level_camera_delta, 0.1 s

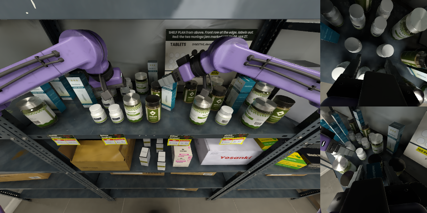R 27 191 398, -68 56 48, 57 0 82, 57. L -173 248 373, 2 90 43, 98 -10 16, 71. Base. Head 0 40. Camera 1552, 0 64 77, 100 0 0

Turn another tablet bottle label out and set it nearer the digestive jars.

R499500500500500500500 L508501504499496499500 B500500500
